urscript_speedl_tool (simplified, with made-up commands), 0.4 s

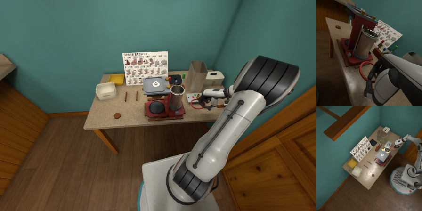R 337 680 548, -12 99 -8, -66 -2 75, 0, tips 24 55 154, 26 76 156, 9 64 89, -14 61 79, -31 59 72. Base. Camera 786, 0 77 64, 100 0 0

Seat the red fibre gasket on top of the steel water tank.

speedl(in_tool([0.051, 0.051, -0.229, 0.01, 0.03, -0.52]), a=5)
rq_move(254)
set_thumb([0.000, 0.000, 0.000])
set_index([0.000, 0.000, 0.000])
set_middle([0.000, 0.000, 0.000])
set_ring([0.000, 0.000, 0.000])
set_little([0.000, 0.000, 0.000])
set_base([0.000, 0.000, 0.000])
